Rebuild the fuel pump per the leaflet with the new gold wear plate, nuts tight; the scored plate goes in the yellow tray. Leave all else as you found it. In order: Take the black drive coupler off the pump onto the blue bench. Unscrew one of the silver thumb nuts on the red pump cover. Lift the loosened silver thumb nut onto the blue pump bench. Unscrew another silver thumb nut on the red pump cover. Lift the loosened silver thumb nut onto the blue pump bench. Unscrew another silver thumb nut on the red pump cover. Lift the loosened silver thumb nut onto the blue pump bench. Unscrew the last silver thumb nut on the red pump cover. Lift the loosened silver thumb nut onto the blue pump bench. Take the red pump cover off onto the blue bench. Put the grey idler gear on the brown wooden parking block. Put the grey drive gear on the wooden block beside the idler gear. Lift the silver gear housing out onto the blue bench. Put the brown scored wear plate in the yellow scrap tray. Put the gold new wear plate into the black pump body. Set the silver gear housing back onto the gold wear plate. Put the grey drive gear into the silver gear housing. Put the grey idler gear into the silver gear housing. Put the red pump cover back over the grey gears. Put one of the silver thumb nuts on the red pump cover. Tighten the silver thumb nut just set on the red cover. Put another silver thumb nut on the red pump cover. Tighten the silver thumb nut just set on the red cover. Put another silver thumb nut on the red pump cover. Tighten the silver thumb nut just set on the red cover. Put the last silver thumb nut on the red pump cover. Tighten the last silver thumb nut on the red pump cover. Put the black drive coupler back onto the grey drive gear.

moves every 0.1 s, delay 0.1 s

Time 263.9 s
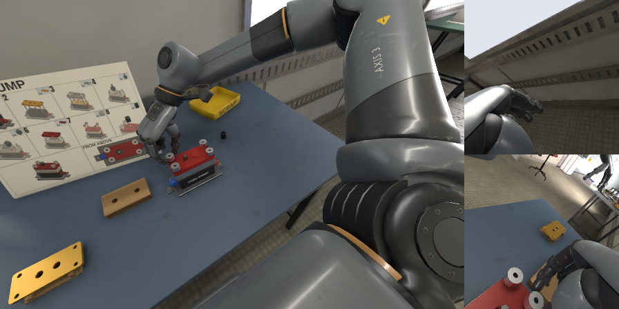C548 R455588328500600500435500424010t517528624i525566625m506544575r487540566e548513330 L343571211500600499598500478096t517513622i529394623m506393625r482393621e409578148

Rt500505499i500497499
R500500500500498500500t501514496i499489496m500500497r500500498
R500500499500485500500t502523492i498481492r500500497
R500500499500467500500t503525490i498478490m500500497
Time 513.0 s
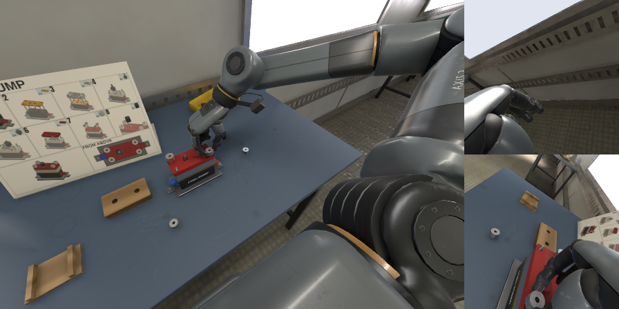C548 R482589334501600499405501468006t515531623i525562624m506545563r486543557e583521318 L343571211500600499598500478096t517513622i529394623m506393625r482393621e410578148

Rt500499500i500502500
Rt501498500i500502500
Rt501498500i500502500
Rt501496500i500503500
Rm500500501r500500501
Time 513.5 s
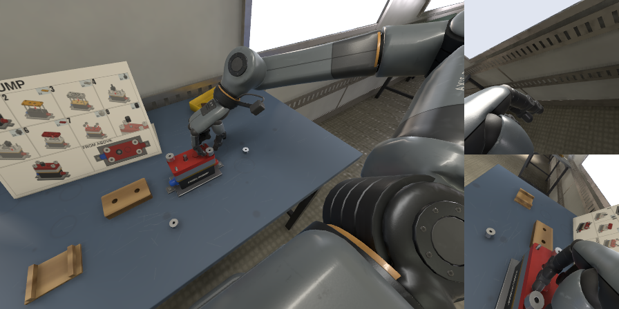C548 R482589334501600499405501470011t515528623i525565625m506545563r486543557e584522317 L343571211500600499598500478096t517513622i529394623m506393625r482393621e410578148

Ri500502500m500499505r500499505
R500497500500491500500t501498500i500502500m500498507r500497507
R500492499500474500500m500498507r500498507
R499491499501458500500m500500507r500499505
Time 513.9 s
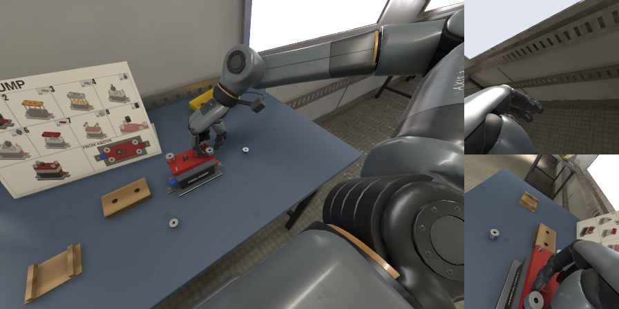C548 R482588334501600500408501461015t516525623i525568625m506544568r487541562e583522318 L343571211500600499598500478096t517513622i529394623m506393625r482393621e410578148

R498494499500448500500r500500503
R498497499499444500500
R499499498499444500500m500500502r500500501
R500499498500443500500m500500501e453498517
